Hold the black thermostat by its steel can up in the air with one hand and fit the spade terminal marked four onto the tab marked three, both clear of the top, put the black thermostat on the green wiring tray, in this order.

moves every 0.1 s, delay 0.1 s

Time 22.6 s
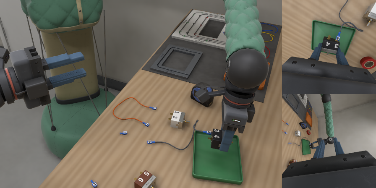C539 R472584381587501549501400499030e334624435 L556646380494600493520508598044e573575512

L503525502505497496500e480515479
L501520502e485514484
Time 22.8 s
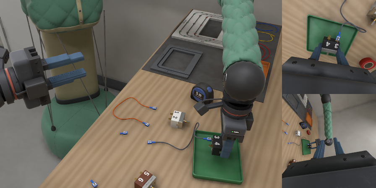C539 R472584381587501549501400499030e334624435 L557652380498600499517502599044e569577508

L499514501
L499506501
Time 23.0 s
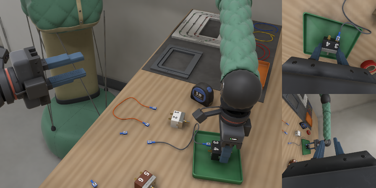C539 R471584381587501549501400499030e334624435 L557656381500600500516500599044e568578507

hold
hold
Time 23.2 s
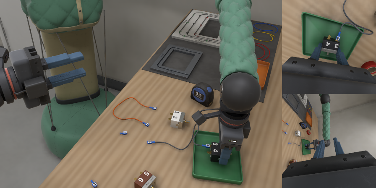C539 R471584381587501549501400499030e334624435 L557657380500600500516501599044e568579507

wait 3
R501499501
hold
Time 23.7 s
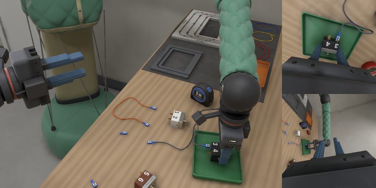C539 R471584381587501549501400499030e334624435 L557657380500600500516500599044e568579507

hold
hold
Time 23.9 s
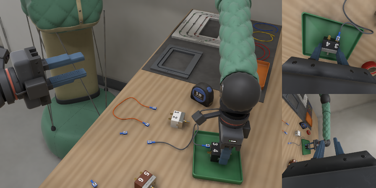C539 R472584381587501549501400499030e335624435 L557657380499600500516500599044e568579507

L500500501499500500516
hold
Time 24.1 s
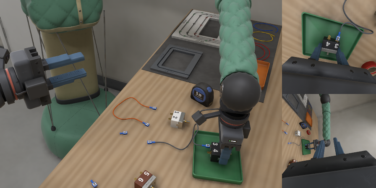C539 R472584381587501549501400499030e335624435 L557657380500600500516500599044e568579507

hold
hold
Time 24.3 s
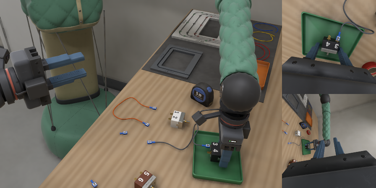C539 R472584381587501549501400499030e335624435 L557658380499600499516501599060e568579507

L499495502
L499489502
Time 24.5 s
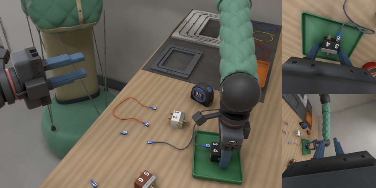C539 R472584381587501549501400499030e335624435 L557658380499600499516501599060e568579507

L500480501
L500466502
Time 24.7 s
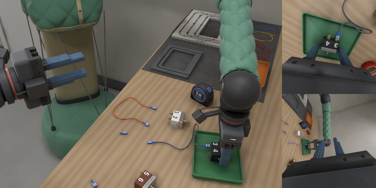C539 R472584381587501549501400499030e334624435 L557655381499600499516501599060e568579507

L501455506e495485495
L502452515
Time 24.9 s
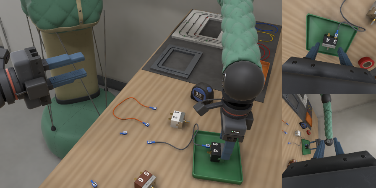C539 R472584381587501549501400499030e334624435 L557648381499600499516501599060e569576508

L504451523
L506457528
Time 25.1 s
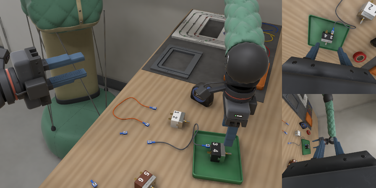C539 R472584381587501549501400499030e334624435 L558638384500600499516501599060e571570511

R500498501 L506460527e509485513
L504472521
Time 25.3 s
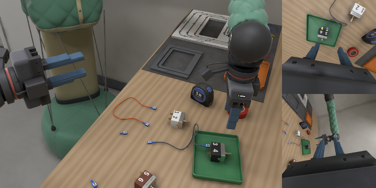C539 R472584381587501549501400499030e334624435 L559629390500600498517502599060e576566517

L502480514
L500491507
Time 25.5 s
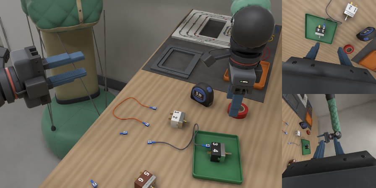C539 R472584381587501549501400499030e334624435 L560624394500600498516502599060e578562521

hold
hold
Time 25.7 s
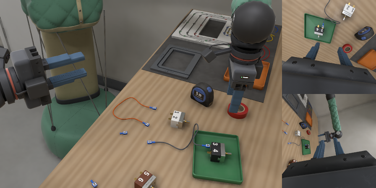C539 R472584381587501549501400499030e335624435 L560622395499600499516501599060e579562522

R498498501
hold
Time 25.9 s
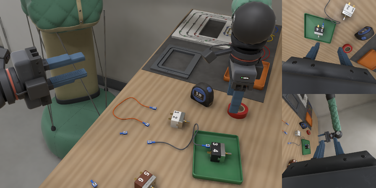C539 R472584381587501549501400499030e335624435 L560623395499600499516501599060e579562522

R499498501
L499498501
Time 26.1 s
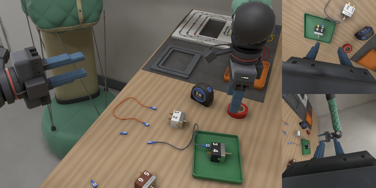C539 R472584381587501549501400499030e335624435 L560622395499600499516501599060e579562522

hold
hold
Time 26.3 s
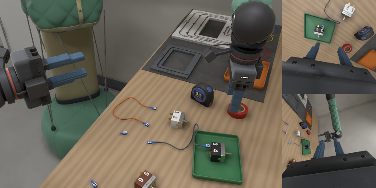C539 R472584381587501549501400499030e335624435 L560622395499600499516501599060e579562522

hold
hold
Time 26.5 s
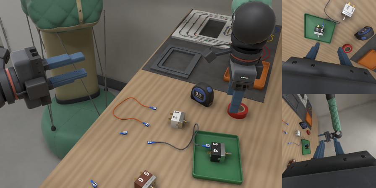C539 R472584381587501549501400499030e335624435 L560623395499600499516501599060e579562522

hold
hold
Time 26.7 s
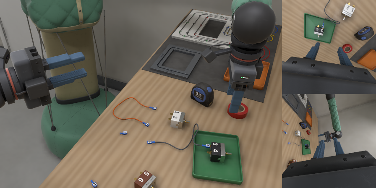C539 R472584381587501549501400499030e335624435 L560623395499600499516501599060e579562522

done
